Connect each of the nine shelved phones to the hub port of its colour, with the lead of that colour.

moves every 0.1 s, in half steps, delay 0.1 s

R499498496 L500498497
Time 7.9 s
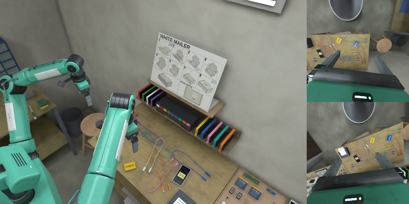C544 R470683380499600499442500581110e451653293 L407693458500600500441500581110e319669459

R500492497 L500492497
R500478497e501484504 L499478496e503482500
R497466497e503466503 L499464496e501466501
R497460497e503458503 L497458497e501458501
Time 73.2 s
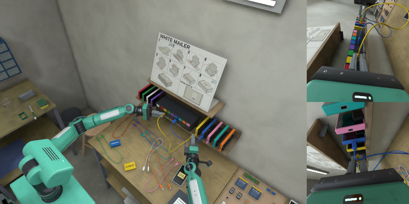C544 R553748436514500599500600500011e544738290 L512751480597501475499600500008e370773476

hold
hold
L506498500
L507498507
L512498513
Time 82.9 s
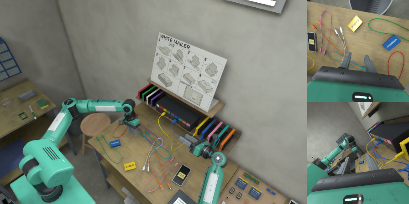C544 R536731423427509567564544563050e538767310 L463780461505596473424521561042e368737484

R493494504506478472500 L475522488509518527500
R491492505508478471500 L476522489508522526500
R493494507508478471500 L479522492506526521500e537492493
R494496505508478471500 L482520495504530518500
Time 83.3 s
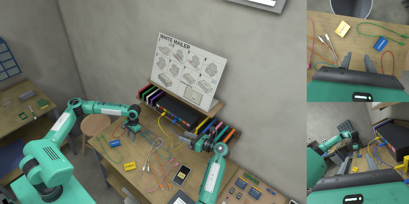C544 R534730424419522555559526576050e539760320 L458786459480596481432500573042e376735483

R494494505508476471500 L491516503501532516500
R494492505506478472500 L498514510501532516500
R494494505506480475500 L507510516501532516500
R497496503506482478500 L512506522501534516500
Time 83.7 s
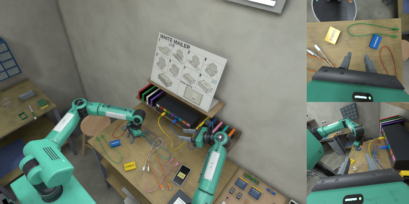C544 R534729426417537542549509587050e538751330 L456790460464593490451491587042e384735481

R497496500503488483500e494482522 L515506524502534517500e565392466
R496496501502492490500e497482514 L516506526501532516500e565382464
R497496497502496496500 L516496532504532516500e560430462
L515504527501534516500e553480469
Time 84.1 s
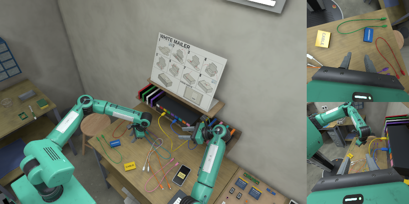C544 R534729426418546535540501592050e537745334 L460792465452587501477486596042e396720475

L515508527501534516500e546500473
L516506529501532516500
L516506526501532516500
L516506526502534514500
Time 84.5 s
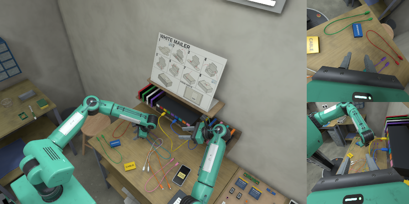C544 R534729426419546535539500592050e537745334 L464793472443581515504485599042e406718469

L516504526502534514500
L518504527501534516500
L518506527501532516500
L519506526502532514500
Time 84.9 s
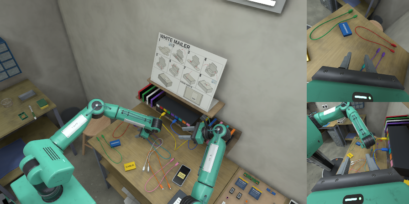C544 R534729426419546535539500592050e538745334 L468795478440574531531486594042e413720464

L519504526502534514500e532506475
L518504527501534516500e528504477
L519504526501534516500
L518506525502530514500
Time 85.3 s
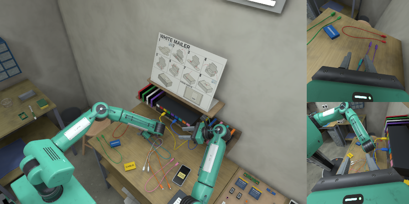C544 R534729426419546535539500592050e538745334 L473796484441566546555491583042e419721460

L510502513501518507500
L501498504
L496498501500500500500
hold
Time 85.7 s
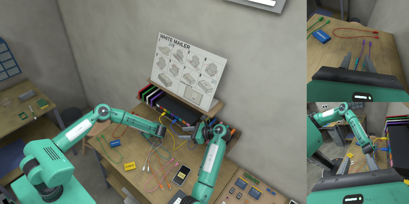C544 R534729426419546535539500592050e538745334 L476797487444562555567495574042e421722458

L497498500
hold
L501502504500506503500
L510508513501518507500
